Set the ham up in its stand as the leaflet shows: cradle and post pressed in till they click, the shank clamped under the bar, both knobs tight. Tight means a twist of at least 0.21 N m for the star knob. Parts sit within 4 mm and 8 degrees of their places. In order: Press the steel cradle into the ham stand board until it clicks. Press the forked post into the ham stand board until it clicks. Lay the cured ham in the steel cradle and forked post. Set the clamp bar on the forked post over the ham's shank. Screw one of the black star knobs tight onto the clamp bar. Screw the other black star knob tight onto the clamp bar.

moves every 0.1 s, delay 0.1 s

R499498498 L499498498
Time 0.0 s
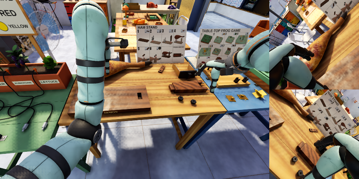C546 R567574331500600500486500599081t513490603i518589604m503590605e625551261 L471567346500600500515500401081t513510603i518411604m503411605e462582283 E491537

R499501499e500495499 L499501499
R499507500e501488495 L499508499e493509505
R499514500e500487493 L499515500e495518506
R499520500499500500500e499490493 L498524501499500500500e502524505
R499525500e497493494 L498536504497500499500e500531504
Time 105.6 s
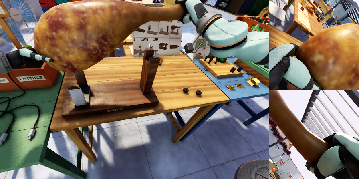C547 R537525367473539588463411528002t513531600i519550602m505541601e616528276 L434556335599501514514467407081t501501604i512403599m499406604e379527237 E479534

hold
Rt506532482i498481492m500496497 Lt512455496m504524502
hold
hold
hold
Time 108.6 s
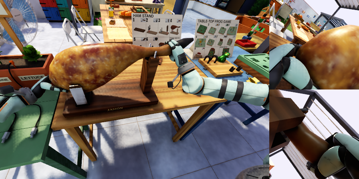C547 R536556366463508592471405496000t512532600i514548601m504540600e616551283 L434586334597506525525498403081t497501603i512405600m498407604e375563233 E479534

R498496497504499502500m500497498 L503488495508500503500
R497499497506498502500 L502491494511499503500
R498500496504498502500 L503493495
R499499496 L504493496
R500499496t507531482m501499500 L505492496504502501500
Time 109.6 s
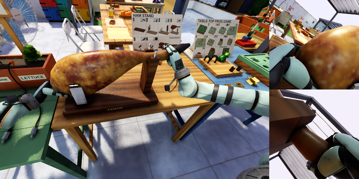C547 R535561366459500591473404488000t512532600i515548601m504540600e615558285 L433591333596506529529506404081t496501603i512405600m498407605e376571231 E479534

R499497499 L500494500
R500497499500500499500
hold
hold
R500499499t504524488i502486495m500499499 L501498498t510465500i502523505m503517501
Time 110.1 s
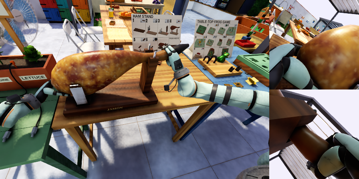C547 R534562368459500591472405488000t512532600i515548601m504540600e614559287 L432592335596506529529505404081t499502603i514406601m500408605e376571233 E479534

Rt501509497i501496499m500499500 Lt503488502i501508503m501506501
Rt500499500i500501500m500501500 Lt499500500i499500500m500499500
Rt500499500m500501500 Lt499501500i499499499m499498499
Rt501499500i499500500m500502500 L501497499t500501500i500498499m500498499
Rt501500500i499500500m500502500 Lt501501500i500498498m500498498
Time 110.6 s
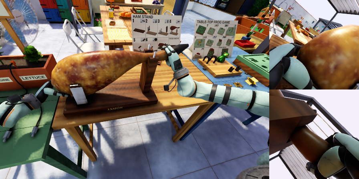C547 R534562369459500591472405488005t511529600i515551601m503542600e613560288 L432592336596506529528506404081t498504603i514404600m500406605e376571234 E479534

Rt501494502i500507502m500512503 Lt502505499i501494496m501495497
Rt501483503i501518503m499525504 Lt510514496i502492495m502496497
R500498499t501474503i502528502m499527504 Lt512513496i503495497m503498498
Rt501476502i503533499m500524502 Lt510508497i503499500
Rt500484501i504520500m501517501 Lt506503499i502503502
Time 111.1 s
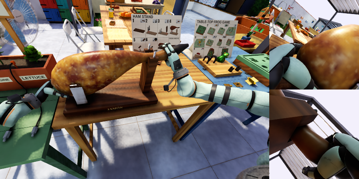C547 R534562369459501591472405488039t512515604i515569605m502563604e613560287 L432592336596506528528506404081t506515600i516397595m501402601e376571235 E479534

Rt500492500i502504500 Li501504503
Ri501493501 Li500504503m501500500
Ri500492501 Lt501500500i500504503
hold
hold
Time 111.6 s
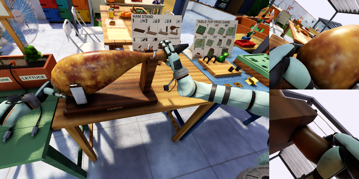C547 R534562369459501591472405488070t512498604i518582605m503580605e613560287 L432592336596506528528506404081t512519599i518401599m503402601e376571235 E479534

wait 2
L499498498
L496498497
L491497496
R501497495 L483496493
R503497491 L477496491
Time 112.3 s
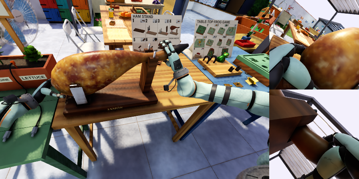C547 R534562368459500591472405488070t512498604i518581605m503580605e613560287 L429592335596506528528506404081t512518599i518403600m504402601e375570234 E479534

R507498484 L474491491
R511497477 L475483492
R516495469e511474485 L480470493
R519491463500500501500 L484457493
R513481465 L486448494
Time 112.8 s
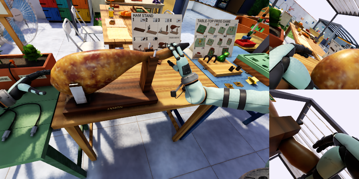C547 R541560356460501591472405489070t512498604i518581605m503580605e618550281 L417581330596506528528506404081t512518599i518403600m504402601e371560228 E479534

R504468471 L486443493
R492457481 L481451487500500500500
R482447489 L474460481
R479442492 L466471474
R478442493 L461480467
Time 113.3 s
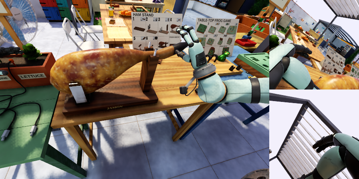C547 R537539345460501591473404489070t512498604i518581605m503580605e616526273 L405556324596506529528506404081t512518599i518403600m504402601e368542219 E479534

R479444492 L460484464
R481448492 L462486466
R486459494 L472489474
R492473496 L483493484
R498486498 L492496492
